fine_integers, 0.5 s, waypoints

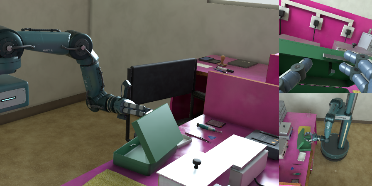R 393 461 157, 99 0 10, -3 -95 31, 39, tips 0 -25 122, 10 31 123, -10 25 123. Camera 1046 -413 571, -59 75 -31, 77 63 5
39276,46121,15716,19373,3185,21441,3895,0,-2526,12206,967,3107,12315,-967,2512,12328

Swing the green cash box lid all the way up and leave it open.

42180,47764,18204,15985,11066,16174,3731,0,-2668,12236,967,2538,12319,-967,2476,12315
